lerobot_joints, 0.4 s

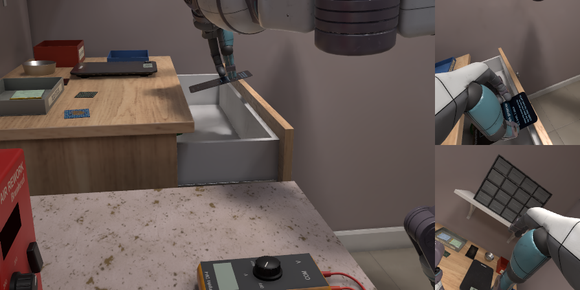R joints 112 58 -24 124 -123 99 -139, 673 -317 1266, 48 0 -88, 88 0 48, 119, tips 21 -14 152, 30 130 154, 6 130 155. L joints 119 11 -84 83 110 -64 -19, 662 -258 872, -28 -1 -96, 0 100 -1, 52, tips 21 -17 153, 30 -87 155, 6 -92 154. Torso joints 290. Camera 868 930 1083, -14 -94 -32, -99 15 0
{"right_j1.pos": 112.3, "right_j2.pos": 57.5, "right_j3.pos": -24.2, "right_j4.pos": 124.1, "right_j5.pos": -122.5, "right_j6.pos": 98.8, "right_j7.pos": -138.6, "right_grip.pos": 100, "right_thumb_x.pos": 21.3, "right_thumb_y.pos": -13.5, "right_thumb_z.pos": 151.9, "right_index_x.pos": 30.0, "right_index_y.pos": 129.6, "right_index_z.pos": 153.6, "right_middle_x.pos": 5.7, "right_middle_y.pos": 130.3, "right_middle_z.pos": 154.5, "left_j1.pos": 119.4, "left_j2.pos": 10.7, "left_j3.pos": -83.5, "left_j4.pos": 82.9, "left_j5.pos": 110.0, "left_j6.pos": -63.6, "left_j7.pos": -18.5, "left_grip.pos": 44, "left_thumb_x.pos": 21.2, "left_thumb_y.pos": -17.1, "left_thumb_z.pos": 153.2, "left_index_x.pos": 29.6, "left_index_y.pos": -87.2, "left_index_z.pos": 154.6, "left_middle_x.pos": 5.6, "left_middle_y.pos": -91.8, "left_middle_z.pos": 154.2, "t1.pos": 289.7}

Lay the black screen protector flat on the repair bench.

{"right_j1.pos": 112.2, "right_j2.pos": 57.6, "right_j3.pos": -24.2, "right_j4.pos": 124.2, "right_j5.pos": -122.6, "right_j6.pos": 98.8, "right_j7.pos": -138.5, "right_grip.pos": 100, "right_thumb_x.pos": 21.2, "right_thumb_y.pos": -13.5, "right_thumb_z.pos": 151.9, "right_index_x.pos": 30.0, "right_index_y.pos": 129.5, "right_index_z.pos": 153.6, "right_middle_x.pos": 5.7, "right_middle_y.pos": 130.2, "right_middle_z.pos": 154.5, "left_j1.pos": 118.7, "left_j2.pos": 22.0, "left_j3.pos": -82.9, "left_j4.pos": 91.6, "left_j5.pos": 111.2, "left_j6.pos": -65.1, "left_j7.pos": -21.3, "left_grip.pos": 32, "left_thumb_x.pos": 22.3, "left_thumb_y.pos": -28.8, "left_thumb_z.pos": 152.2, "left_index_x.pos": 29.5, "left_index_y.pos": -81.6, "left_index_z.pos": 153.4, "left_middle_x.pos": 5.6, "left_middle_y.pos": -88.0, "left_middle_z.pos": 153.2, "t1.pos": 290.8}
